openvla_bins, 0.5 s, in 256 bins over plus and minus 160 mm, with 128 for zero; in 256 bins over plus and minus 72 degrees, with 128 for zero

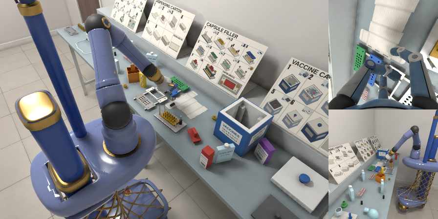R 54 -90 1279, 52 43 74, -75 64 15, 38, tips 0 28 103, 23 13 147, -23 13 146. Base. Camera 906, 0 -72 -69

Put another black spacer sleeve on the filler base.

128 146 146 130 111 106 68 128 128 128 128 128 128 128 128 128 128 128 128
